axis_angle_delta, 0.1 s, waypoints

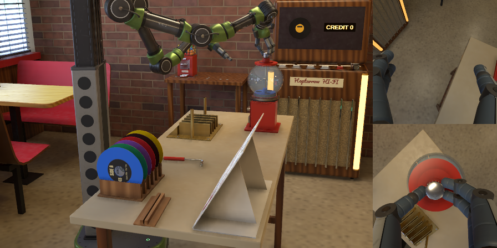R 760 62 392, 26 21 -94, 62 -78 0, 22, tips 0 -21 145, 12 18 146, -12 18 147. L 599 503 312, 74 10 -67, 14 -99 0, 126, tips 0 74 145, 12 -72 147, -12 -72 147. Base. Camera 420 -2177 690, -3 96 -28, 100 2 -2

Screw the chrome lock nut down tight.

right position: 0.0 0.2 0.0; rotation: 0.00 -0.01 -1.00 31.7; gripper: 0.4; thumb: 0.0 2.3 -1.1; index: 0.0 -1.5 -0.6; middle: 0.0 -1.6 -0.7
left position: 0.0 0.0 0.0; thumb: 0.0 0.0 0.0; index: 0.0 0.0 0.0; middle: 0.0 0.0 0.0
base: 0.0 0.0 -0.1
